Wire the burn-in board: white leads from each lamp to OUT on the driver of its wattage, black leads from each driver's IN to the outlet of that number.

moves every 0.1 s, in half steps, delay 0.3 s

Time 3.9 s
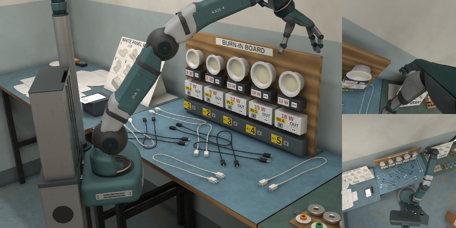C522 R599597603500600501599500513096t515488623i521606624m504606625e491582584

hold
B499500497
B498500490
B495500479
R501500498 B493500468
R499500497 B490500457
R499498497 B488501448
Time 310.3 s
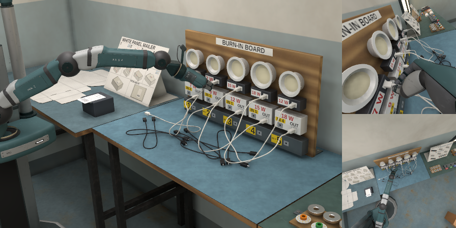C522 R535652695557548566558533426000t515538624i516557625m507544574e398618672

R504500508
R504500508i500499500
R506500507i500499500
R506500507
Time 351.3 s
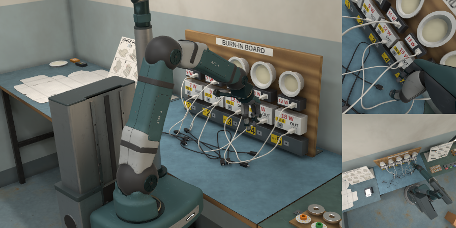C522 R566673625505600495563501578014t515526624i515567626m506543575e493580546

hold
R500500500
hold
hold
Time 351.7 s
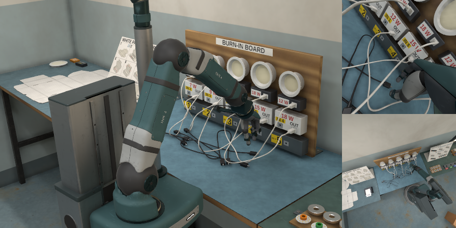C522 R566685625505600495563500578014t515526624i515567626m506543575e497583550

hold
R505524510
R509546521500498500500
R511556521
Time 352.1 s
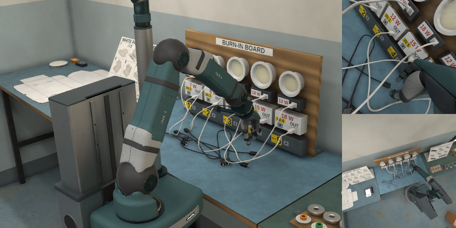C522 R566685625505600496563500578014t515526624i515567626m506543575e497583550

R508550514
R502540505
R501534503
R500520500
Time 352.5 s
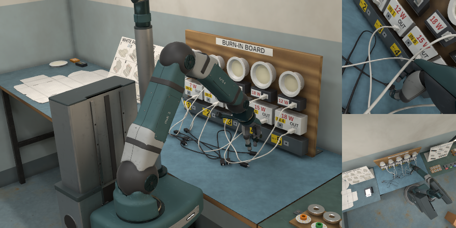C522 R568692629505600495562501578014t515526624i515567626m506543575e501587555

hold
hold
hold
hold
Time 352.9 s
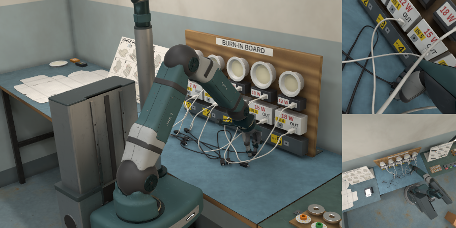C522 R568699629505600496562500578014t515526624i515567626m506543575e504589558

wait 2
Rt500505500i500494500
hold
R500502500t500505500i500493500
Rt500504500i501493500
Rt500504500i501493500
Rt500504500i501491499
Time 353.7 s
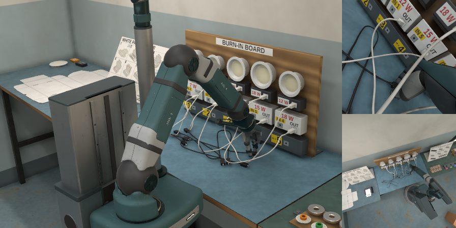C522 R568699629505600496562500578008t515530624i515564626m506543575e504589558

Rt500503499i501493498m500500499
Rt501507497i502490496m500500497
Rt501512496i502486495
Rm500500497
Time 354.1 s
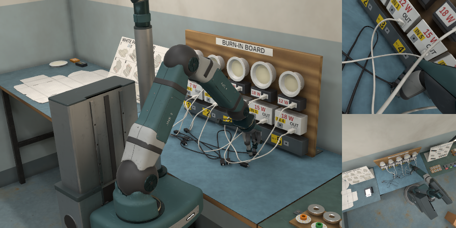C522 R568699630505600496562500578005t515532625i515560627m506543575e504589558

R495492496t501512497m500500497
R489476490m500500497
R481462487m500500497
R480458484
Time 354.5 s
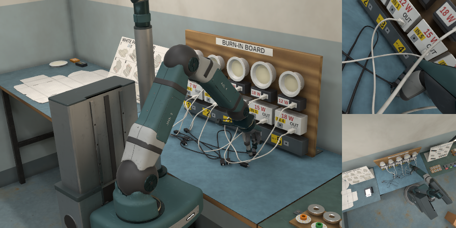C522 R568699629505600496562500578004t515532624i516559626m507543571e504589558

R485466488t501512496m500500497
R491482495
Rm500500497
hold
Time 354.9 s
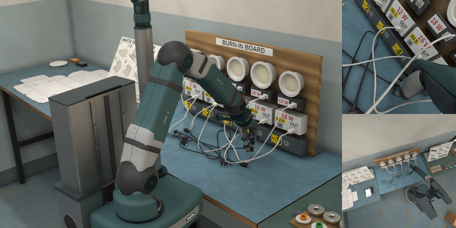C522 R565693627505600496562500578004t516532624i516559626m507544568e500586554

Rm500501497
hold
hold
hold
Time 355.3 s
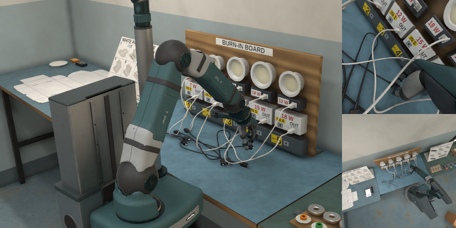C522 R564691626505600496562500579004t516533624i516559626m507544565e498584552

hold
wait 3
R484490468
R469482435500504500500t499511497
R462478413500508500500
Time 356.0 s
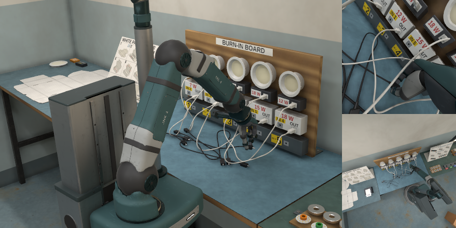C522 R564691626505600496562500578004t516533624i516559626m507545563e498584552

R469482412500508500500
R476476414500510500500
R479462420499510502500
R486432441497508501500
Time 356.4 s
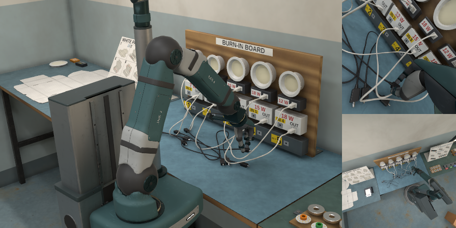C522 R558687614505600496565500576004t516532624i516559626m507545563e492580545

R492408465t500510497i502489496
R500404470497500497500
R509420459492496493500
R524460434488492487500
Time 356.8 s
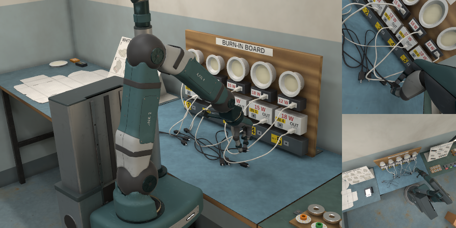C522 R555680601505600496569500572004t516533624i516559626m507545563e481575532

R534504419483490483500t500511497
R531550433484492486500
R525582460490494492500
R519604484495498496500
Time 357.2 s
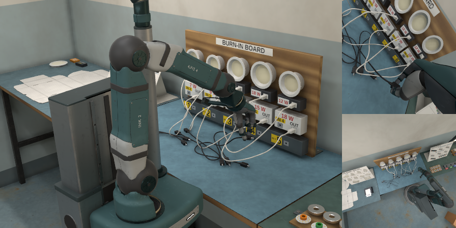C522 R557665590512599490566499575004t516532624i516559626m507545563e471574523

R515606495
R512594496
R513578494500502500500
R515560488500504500500
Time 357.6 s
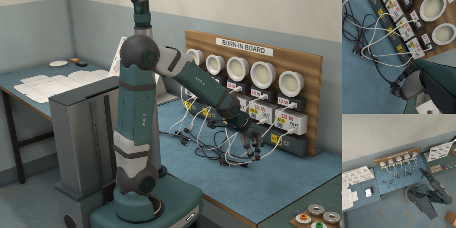C522 R562682583518597485564500577004t516533624i516559626m507545563e478574527

R514544486500504500500
R508524490
R503510497
R501502498501500498500
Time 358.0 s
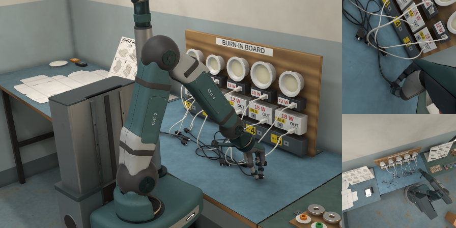C522 R565697581518597484565501576004t516533624i516559626m507545563e490577535

hold
hold
hold
Rt499509498i501490497
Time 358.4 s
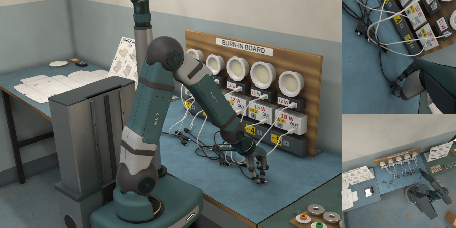C522 R566699580518597484566500575004t516533624i516559626m507545563e493578536

Rt500504499i501496499
Rt500499500i500501500
Rt500497500i500503500
Rt500495500i499504500
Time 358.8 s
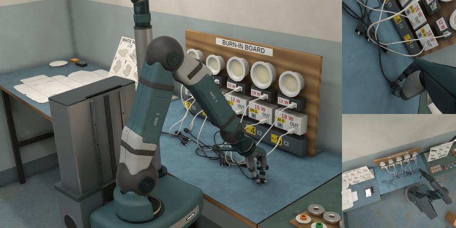C522 R566699580518597484566500575004t516533624i516559626m507545563e493578536

Rt500492500i500509499m500500503
Rt500496500i500506499m500500505
Rm500497506
Rm500499507
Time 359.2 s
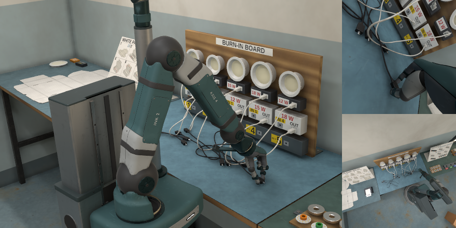C522 R566699580518597484566500575010t516529624i515563626m507545563e493578536

Rm500500502
R500498500m500500502
R499486502m499500502
R499472502
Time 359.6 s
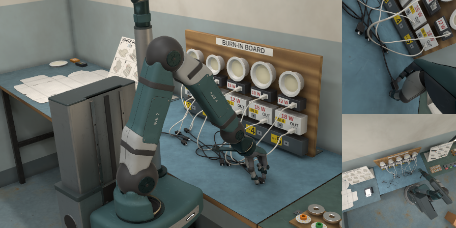C522 R566699580518597484566500575015t516526624i516568625m507543571e493578536

R494458504m500500502
R491450507500498500500m500501502
R488446508500496500500
R488448510499496502500
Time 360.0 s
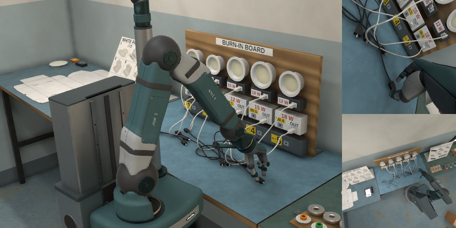C522 R566695580518597484566500575015t516526624i516568625m506543572e491577535

R490464509
R496484505500498500500
hold
hold
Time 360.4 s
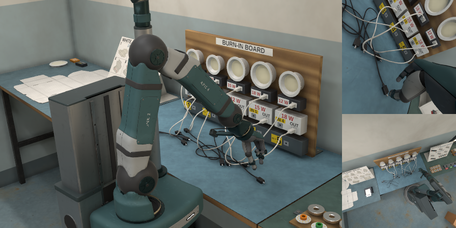C522 R564684582518597485564500577015t516526624i516568625m506544574e483575530

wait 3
R495446496502508505500
R493398491507518515500
R496400488512542530500t499500500
R504442489518564543500
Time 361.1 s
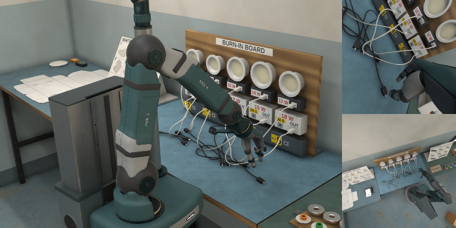C522 R563684583519597485564500577015t516526624i516568625m506544574e481575530

R514474492520576550500
R512484490518580549500
R510492489515584546500
R509498488511584545500
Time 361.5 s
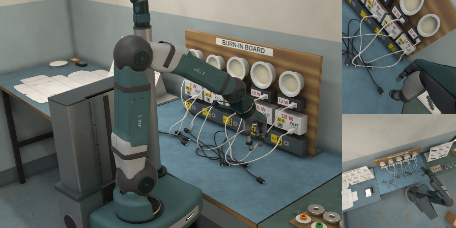C522 R562667581496600491581508558015t515526624i516568625m506544574e474574525

R509500488506586543500
R506500489502586539500
R506502489499588538500
R504502489493588536500
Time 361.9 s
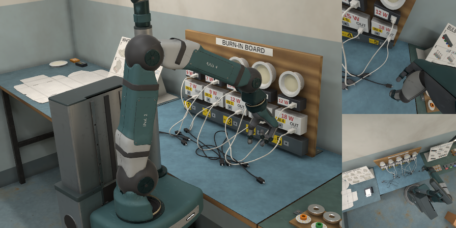C522 R563665580465592514594535507015t515526624i516568625m506544574e481575528

R503502491489588534500
R502502494484588532500
R500500496478588530500
R500500496473588526500
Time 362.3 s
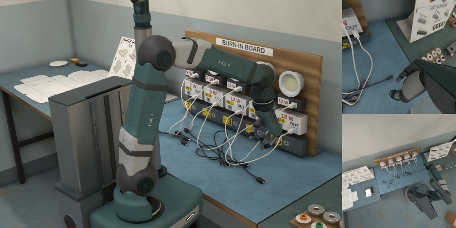C522 R563665579457582539567558454015t515526624i516568625m506544574e489576532

R499500497468586524500
R500500500462584522500
R501504503454582519500
R503508503449580517500
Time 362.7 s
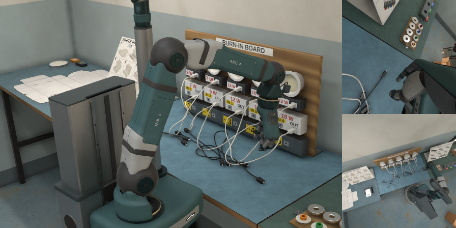C522 R564665578467580551520558421015t515526624i516568625m506544574e497579536

R504518506444576513500
R506536507443570509500
R510576508456550505500
R512606507473528503500
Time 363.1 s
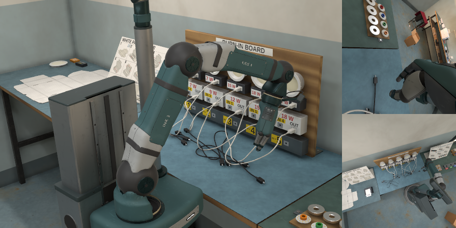C522 R565666578485592537456528415015t515526624i516568625m506544574e507585543

R509580503489512500500
R504532500
hold
hold
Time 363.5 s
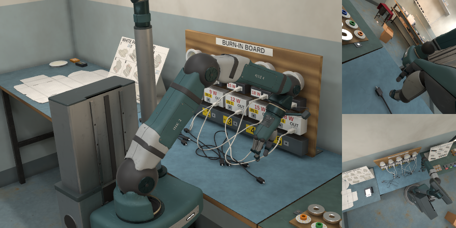C522 R567680579490599511426501433015t515526624i516568625m506544574e519596552

hold
hold
hold
hold
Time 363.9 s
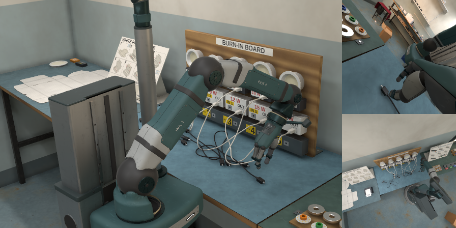C522 R567684579491599510425500434015t515526624i516568625m506544574e521597553

R497526503
R493552506500498500500
R493560506
R494552504500498500500
R495542502
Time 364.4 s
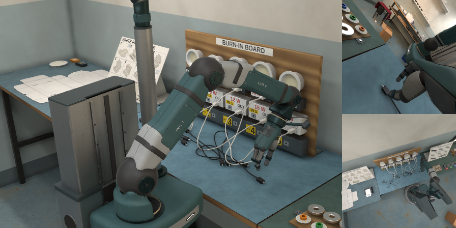C522 R567687579491599510425500434015t515526624i516568625m506544574e521598553

R497534501
R500520500
hold
Rt501502500
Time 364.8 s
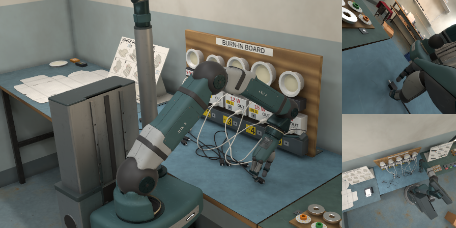C522 R566698580491599510426500433015t515526624i516568625m506544574e523601555

Rt501507499i500495499m500500499
Rt501512497i501490498m500500497
Rt501514496i501488497
Rt500495501i499504501m500500501
Rt500491502i499507502
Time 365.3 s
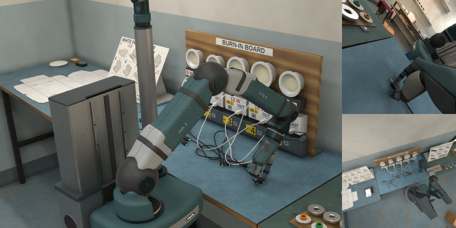C522 R566699580491599510426500433015t515526624i516568625m506544574e524602556

Rt500490502i499507502
Rt500492501i499506501m500500501
Rt500504501i500498501
Rt500507500i500496500
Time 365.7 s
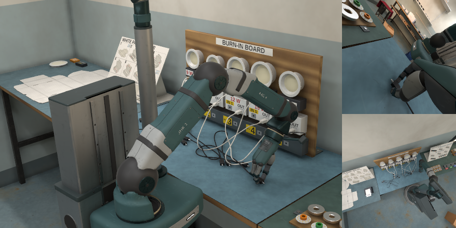C522 R566699580491599510426500433007t515531623i516563624m506543573e524602556

Rt500508500i500494500
Rt500508499i500492499
Ri501493500
Rt500506500i501494500
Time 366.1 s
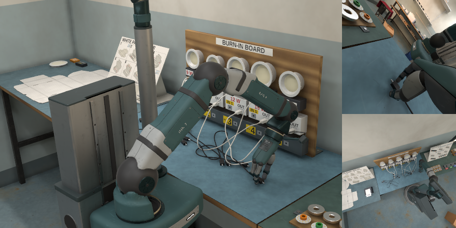C522 R566699580491599510426500433014t515526625i515567626m506543574e524602556

Rt501503499i501496499
Rt501508497i501492496m500500498
Rt501512496i502487495m500500497
Rt501512496m500500497
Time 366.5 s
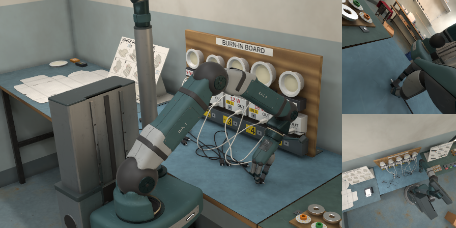C522 R566699580491599510426500433005t515533625i515561626m506543574e524602556

R498498499m500500497
R491484495m500500497
R485468488m500500497
R482458485
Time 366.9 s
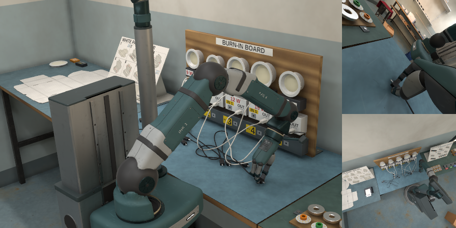C522 R566699580491599510426500433003t515533624i516560625m506544572e524602556

R482460485m500500497
R488474491
hold
Rm500500497
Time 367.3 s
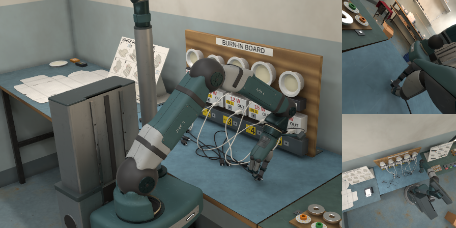C522 R564695578491599510426500433003t515534624i516560625m506544569e521598554

hold
hold
Rt502512496m500501498
hold
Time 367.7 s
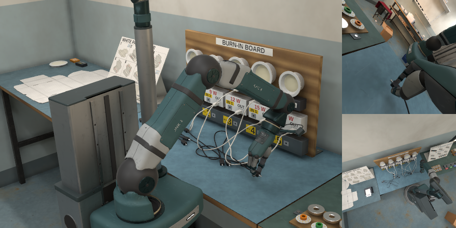C522 R562691577491599510426500433003t515534624i516560625m507544566e519596552

hold
hold
hold
hold
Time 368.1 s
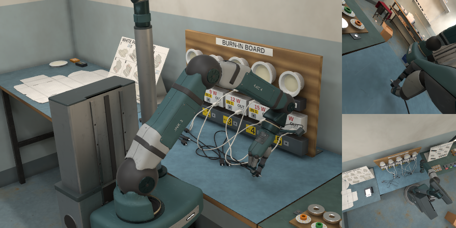C522 R562691577491599510426500433004t515534624i516560625m507545562e519596552

hold
R495444496t503516495i503484494
R490392492507494498500t503517494i503483493
R495376492528476493500t503518494
R507398494545454489500t502518494
R518426496553438483500
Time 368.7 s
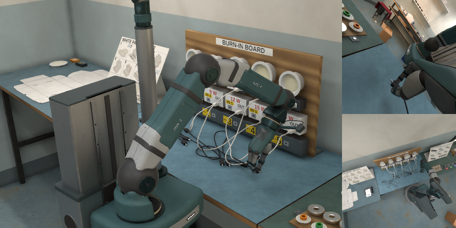C522 R562683577491599511426500433003t515534624i516559625m507545562e518595551

R523450500553430479500
R525470503548426475500
R525484503541424470500
R524496505536422466500
